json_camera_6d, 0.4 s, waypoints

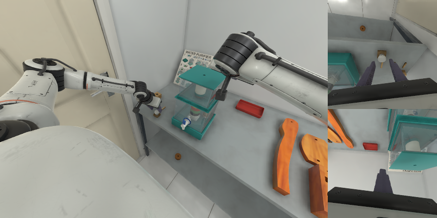R 278 -128 457, 53 -7 85, -75 -50 42, 0. L -50 1 763, 22 34 92, -90 -29 32, 51. Base. Head 41 43. Camera 582, 0 -73 -68
{"right": {"position": [0.278, -0.128, 0.457], "rotation": [-0.395, 0.861, 0.320, -0.753, -0.503, 0.424], "gripper": 0.000}, "left": {"position": [-0.050, 0.001, 0.763], "rotation": [-0.374, 0.896, -0.238, -0.901, -0.291, 0.322], "gripper": 0.051}, "base": [0.000, 0.000, 0.000], "head": [0.711, 0.747]}

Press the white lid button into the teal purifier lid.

{"right": {"position": [0.278, -0.128, 0.457], "rotation": [-0.395, 0.861, 0.320, -0.753, -0.503, 0.424], "gripper": 0.000}, "left": {"position": [-0.049, 0.021, 0.781], "rotation": [-0.377, 0.896, -0.233, -0.901, -0.298, 0.315], "gripper": 0.051}, "base": [0.000, 0.000, 0.000], "head": [0.711, 0.747]}
